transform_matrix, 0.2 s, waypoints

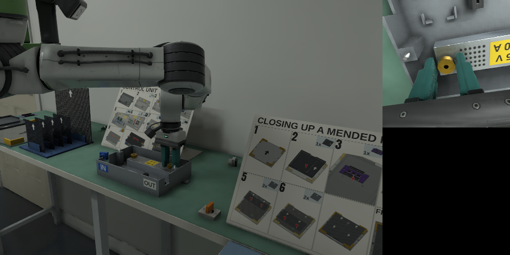R 768 133 50, -1 0 -100, -50 87 0, 31. Base. Camera 409 -698 452, 45 85 -29, 89 -46 1
matrix: -0.869 -0.495 -0.006 0.768 -0.495 0.869 -0.001 0.133 0.005 0.002 -1.000 0.050; gripper: 0.031
base: 0.000 0.000 0.000

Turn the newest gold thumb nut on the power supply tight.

matrix: -0.869 -0.494 -0.006 0.768 -0.494 0.869 -0.001 0.134 0.005 0.002 -1.000 0.050; gripper: 0.000
